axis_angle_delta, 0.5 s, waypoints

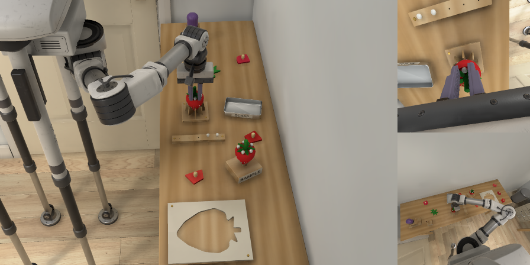R 567 -2 100, -1 1 -100, -100 -6 1, 16. Base. Camera 603 -1155 1133, -2 69 -72, 100 2 -1

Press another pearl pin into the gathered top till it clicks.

position: 2.4 -5.0 -0.5; rotation: -0.03 0.00 -1.00 14.3
base: 0.0 0.0 0.0
